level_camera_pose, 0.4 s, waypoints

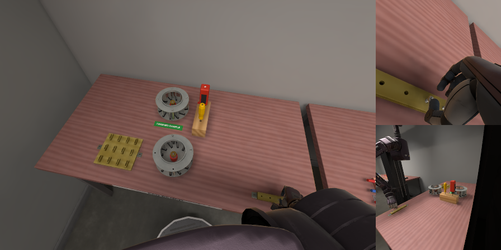R 384 768 143, 0 100 0, 45 0 89, 7, tips 15 25 91, 15 54 92, 6 36 62, -8 33 55, -18 33 50. Base. Head -14 56. Camera 799, 0 83 55, 100 0 0
R596692286500600500545500589007t500500500i500500500m500500500r500500500l500500500 B500500500 E500500

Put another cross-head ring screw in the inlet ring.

R596695286500600500545500589007
